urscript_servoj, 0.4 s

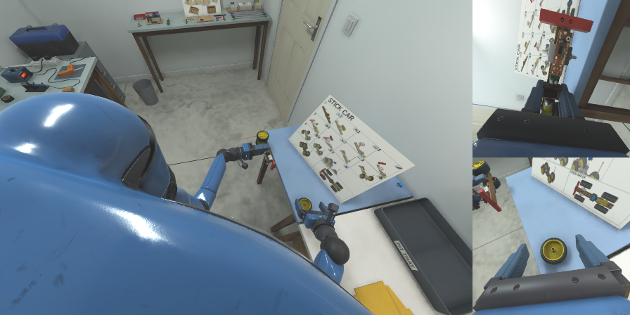R joints 1 -32 133 23 -56 150, 396 -148 865, 70 31 -64, 41 -91 0, 93. L joints 15 -1 82 95 -63 -10, 561 141 864, 68 -73 0, 0 0 -100, 32. Torso joints 646. Base. Camera 88 35 1556, 43 26 -86, 52 -86 0
servoj([0.0113, -0.5537, 2.3219, 0.3951, -0.9783, 2.6252]) # right
rq_move(3) # right
servoj([0.2643, -0.0131, 1.4349, 1.6523, -1.0959, -0.1700]) # left
rq_move(169) # left
set_torso([0.646])
set_base([0.000, 0.000, 0.0000])

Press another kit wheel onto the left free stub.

servoj([0.0049, -0.5495, 2.2968, 0.3956, -0.9567, 2.6224]) # right
servoj([0.2672, -0.0127, 1.4345, 1.6525, -1.0984, -0.1714]) # left
rq_move(255) # left
set_base([0.000, 0.000, 0.0002])
